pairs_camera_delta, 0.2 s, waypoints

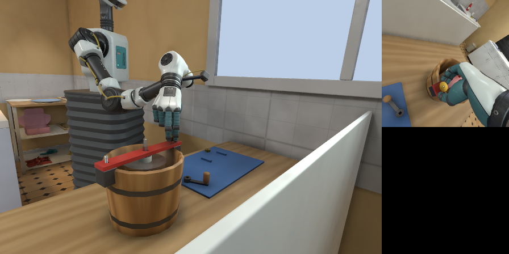R -52 22 605, -5 97 23, -1 23 -97, 29, tips 14 24 124, 24 68 125, 6 68 126, -10 42 56, -22 41 51. Base. Camera 366, 4 -97 -23

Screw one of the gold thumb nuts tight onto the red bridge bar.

position x=+0 y=-1 z=+0 rotation rx=+1.2 ry=-25.0 rz=-5.9 grip=+3 thumb thumb_x=+1 thumb_y=+0 thumb_z=+0 index index_x=+0 index_y=+2 index_z=+0 middle middle_x=+0 middle_y=+3 middle_z=+0 ring ring_x=+0 ring_y=-1 ring_z=+6 little little_x=+0 little_y=-2 little_z=+5 | base forward=+0 left=+0 turn_left=+0.0
